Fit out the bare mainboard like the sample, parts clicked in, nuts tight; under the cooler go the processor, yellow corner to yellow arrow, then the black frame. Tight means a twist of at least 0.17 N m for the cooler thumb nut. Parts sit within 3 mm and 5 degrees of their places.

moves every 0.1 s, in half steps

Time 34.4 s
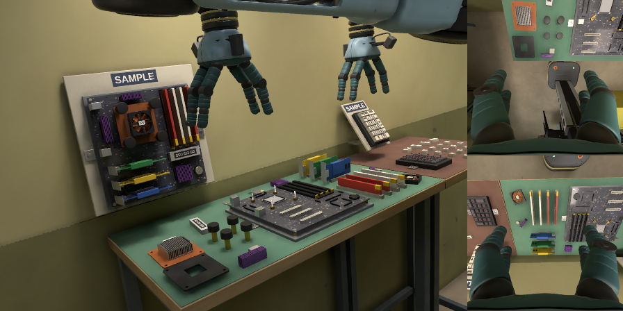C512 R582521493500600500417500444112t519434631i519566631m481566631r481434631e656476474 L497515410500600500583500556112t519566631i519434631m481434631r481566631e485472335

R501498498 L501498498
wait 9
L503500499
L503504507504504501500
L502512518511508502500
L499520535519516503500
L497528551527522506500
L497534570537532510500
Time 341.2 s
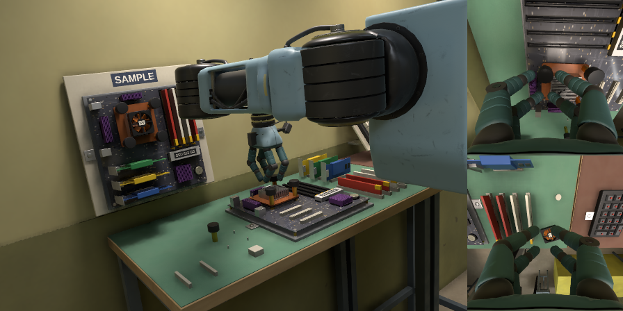C512 R603554505500600500582500557016t519484631i519516631m481516631r481483631e675502479 L516567485500600500567500425028t519522630i519478631m481488628r481513628e487505414

L523500484500334500500t500501501m500490503r500508503e500492500
L524498490500334500500m500493502r500506502
L525498495500334500500
L525498503500336500500
L523500509500336500500
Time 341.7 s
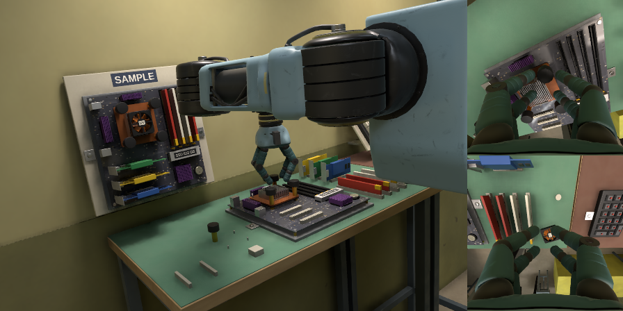C512 R603554505500600500582500557016t519484631i519516631m481516631r481483631e675502479 L521567483500600500596500528029t519523631i519478631m481478631r481522631e488504414

L521500512500336500500m500499500r500501500
L516500516501334498500
L512498518501334498500
L507498522501334498500
L501498523500336500500
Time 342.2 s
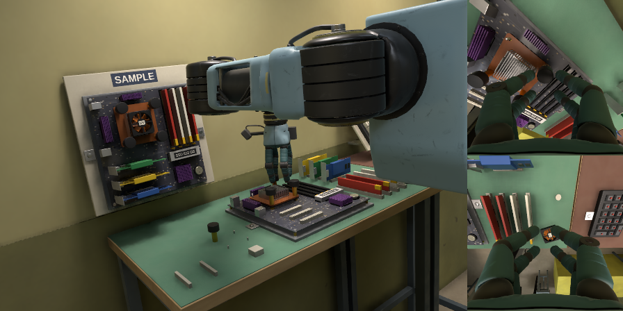C512 R603554505500600500582500557016t519484631i519516631m481516631r481483631e675502479 L524567487500600500516500599029t519523631i519478631m481477631r481523631e492504417

L496498524500336500500
L490498522500336500500
L483498517500334500500
L479500512500334500500
L477500508500334500500
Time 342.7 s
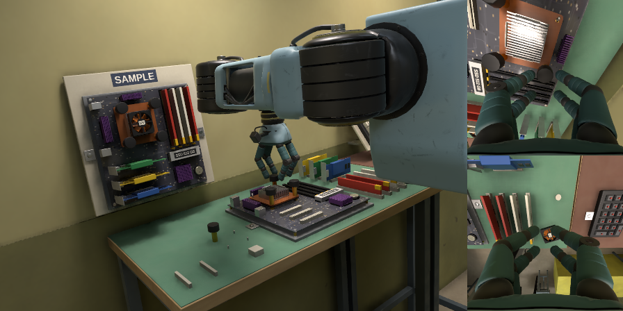C512 R603554505500600500582500557016t519484631i519516631m481516631r481483631e675502479 L522567491500600500418500557029t519523631i519478631m481477631r481523631e495505420

L474500502500336500500
L475498497500336500500
L474498492500336500500
L475498487500336500500
L480498486500362500500
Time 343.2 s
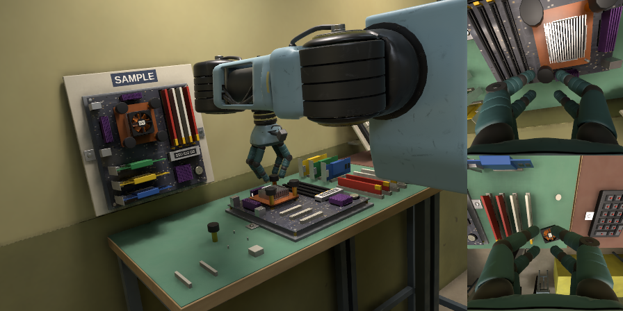C512 R603554505500600500582500557016t519484631i519516631m481516631r481483631e675502479 L518567492500600500413500451029t519523631i519478631m481477631r481523631e494504419

L486498488500408500500
hold
hold
hold
hold
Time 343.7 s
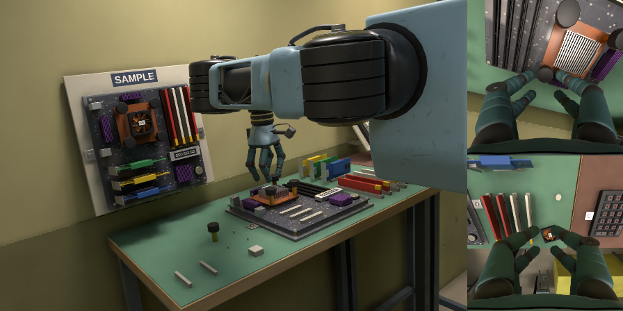C512 R603554505500600500582500557016t519484631i519516631m481516631r481483631e675502479 L516567491500600500439500421029t519523631i519478631m481477631r481523631e492504418

L499500497500504500500t500495500i500505500m500505500r500495500
L499500497500506500500
Lt500495500i500505500r500495500
L501498498500510500500i500501500m500505500r500495500
L506498502500548500500t500493498i500511496m500509497r500491497
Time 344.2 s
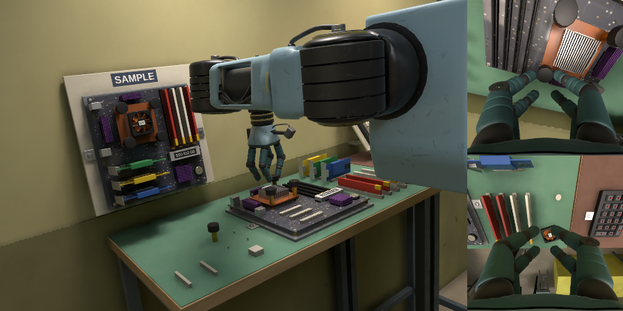C512 R603554505500600500582500557016t519484631i519516631m481516631r481483631e675502479 L516567491500600500436500424022t519519631i519481631m481483631r481517631e492504418

L513498506503592499500t500479490i500532483m500529484r500471484
L519498508503630499500t500468480i500546466m500542468r500458468
L523498506502648501500t500468481i500546465m500535472
L526498501500656500500t500471482i500544467m500529477r500471477
L527496497500660500500t499472483i500544468m500528478r500471478
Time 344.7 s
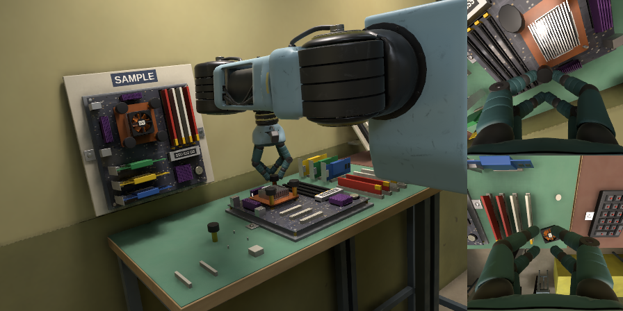C512 R603554505500600500582500557016t519484631i519516631m481516631r481483631e675502479 L520567492500600500400500501017t519516630i519483630m481495626r481505626e495505419

L527496489500660500500t499472484m500528479
L523496484502660501500t500471483m500529478
L519496479502660501500t500470482i500545466m500530476r500470476
L516496477502660501500
L511496474499660502500
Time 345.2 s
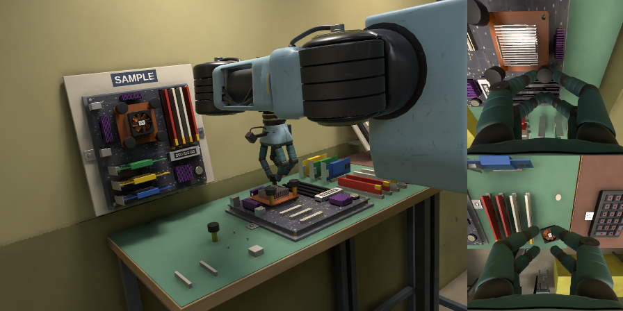C512 R603554505500600500582500557016t519484631i519516631m481516631r481483631e675502479 L524567490500600500455500589017t519516630i519483630m481495626r481505626e494505419

L505496472499660502500
L499496470500660500500
L493496471502662501500
L487496474502662501500t500471483i500544467m500529477r500471477
L483496476502660501500
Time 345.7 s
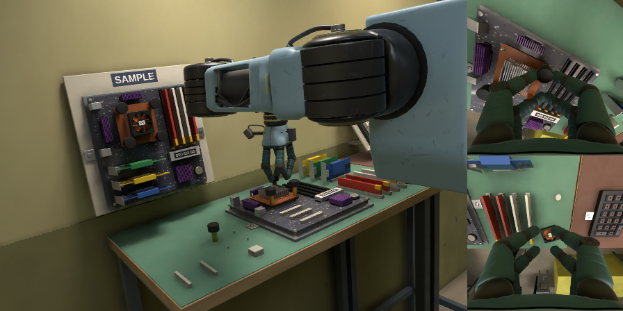C512 R603554505500600500582500557016t519484631i519516631m481516631r481483631e675502479 L524567485500600500559500581017t518516630i519483630m481495626r481505626e490505416

L479496481500660500500
L476496486500660500500
L474496492500660500500
L473496496502660501500
L473496503503662499500
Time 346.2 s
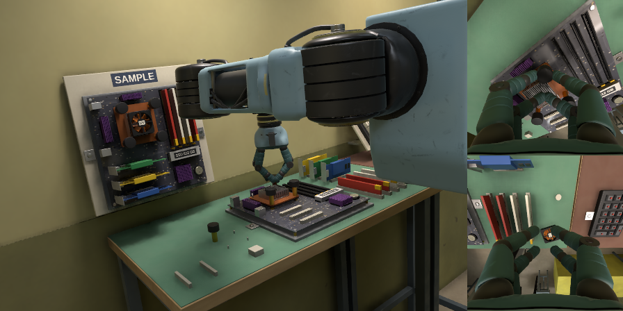C512 R603554505500600500582500557016t519484631i519516631m481516631r481483631e674502479 L519567483500600500599500485017t519516630i519483630m481495626r481505626e487505414

L474496509501662498500
L478496514501662498500
L483496517500662500500
L488496521502662501500
L492496522502654501500
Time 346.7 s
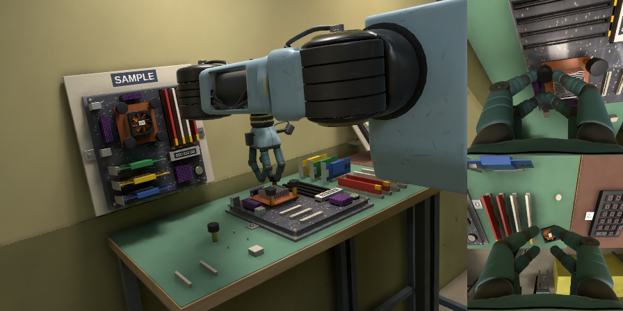C512 R603554505500600500582500557016t519484631i519516631m481516631r481483631e675502479 L515567486500600500533500405017t519516630i519483630m481495626r481505626e488506414

L496496517501614498500
L499496509501566498500
hold
hold
hold
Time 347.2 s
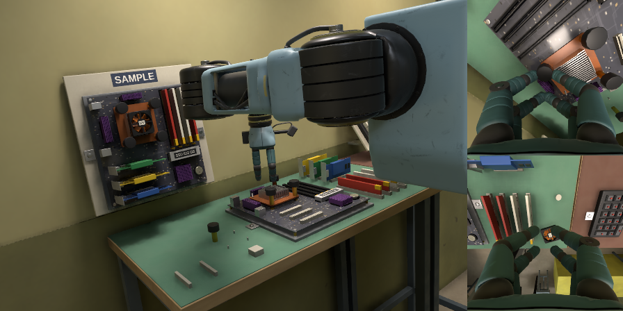C512 R603554505500600500582500557016t519484631i519516631m481516631r481483631e675502479 L514567488500600500495500400017t520516630i519483630m481495626r481505626e489506415

hold
L506496499501500498500t499484493i500526487m500516490r500483490
L507496497501490498500t500501500i500499500m500499500r500499500
L506496492501456498500t500502500i500498500m500498500r500502500
L507498486500416500500t500504500i500496500m500496500r500504500
L508498478500382500500i500497500e490490493
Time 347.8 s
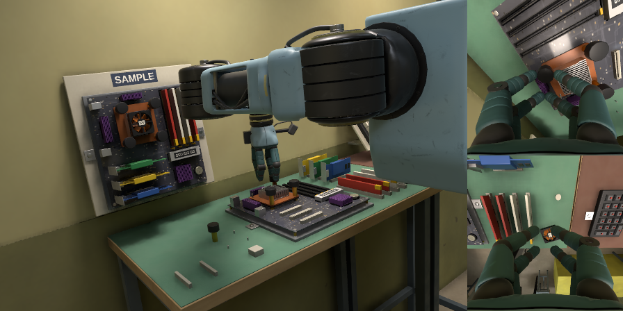C512 R603554505500600500582500557016t519484631i519516631m481516631r481483631e675502479 L515567487500600500520500402025t520520630i519480631m481492626r481508626e488506415

L509500477500364500500e492494494
L512500479501358498500m500495501r500506501e492496494
L515500481501356498500t500501501i500499500m500491503r500509503e495500497
L519498484501354498500t499501501i500499500m500490504r500510504e497496498
L521498488498354499500t499501501m500491504r500509503
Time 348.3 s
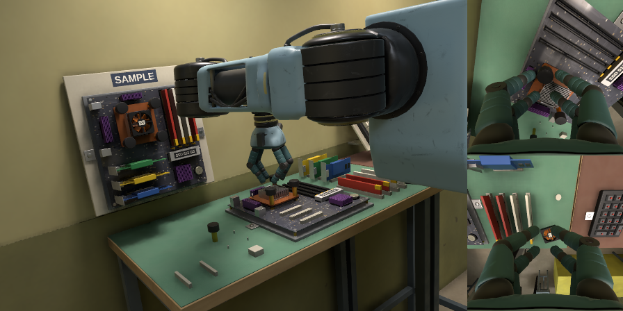C512 R603554505500600500582500557016t519484631i519516631m481516631r481483631e675502479 L518567483500600501592500461028t519522631i519478631m481483629r481517629e487505413

L522498493498354499500m500494502r500506502
L521500498498362499500t500501500i500499500m500496501r500504501
L516500499500398500500r500503501
hold
hold
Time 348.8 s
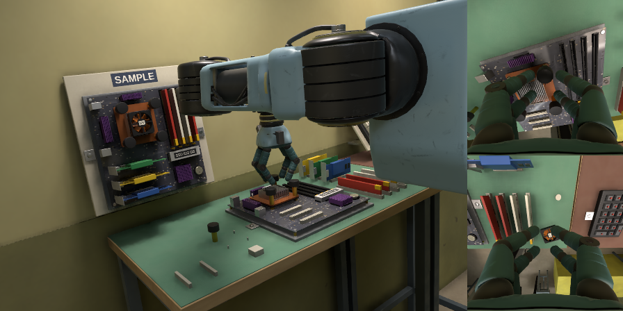C512 R603554505500600500582500557016t519484631i519516631m481516631r481483631e675502479 L521567483500600500594500533030t519523631i519477631m481478631r481523631e488504414

hold
L499498497501498498500
hold
hold
Lt500496500i500504500m500504500r500495500
